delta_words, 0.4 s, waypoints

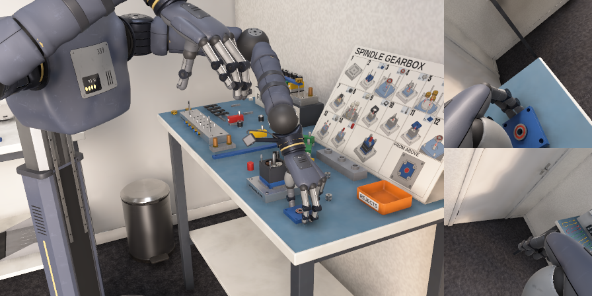R -26 192 729, 0 100 0, 87 0 -49, 96, tips 15 -12 123, 21 106 124, 4 106 125, -13 107 122, -28 104 102. L 154 561 947, 0 100 0, -40 0 92, 53, tips 15 -11 125, 24 -79 126, 7 -79 125, -10 -42 57, -22 -42 52. Base. Camera 575, -2 38 92, 100 5 0

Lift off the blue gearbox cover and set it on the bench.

R right 0 L down 1 tipaway 0 open 2t500502500i500498500m500498500r500501500l501501501 B500500500
